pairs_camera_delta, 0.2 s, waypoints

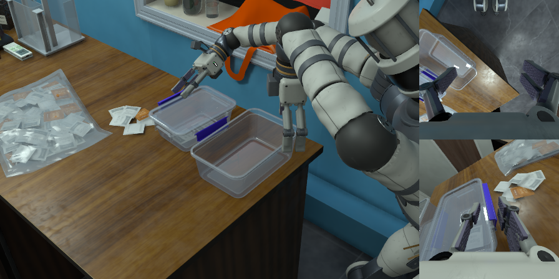R -80 -145 1561, -65 74 -20, -46 -17 87, 36. L 166 -17 1088, 4 79 61, 3 61 -79, 120. Camera 1671, -4 -79 -61

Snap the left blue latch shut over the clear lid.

R: position x=+2 y=-2 z=-5 rotation rx=+9.6 ry=-11.1 rz=+3.1 | L: position x=+0 y=+0 z=+0
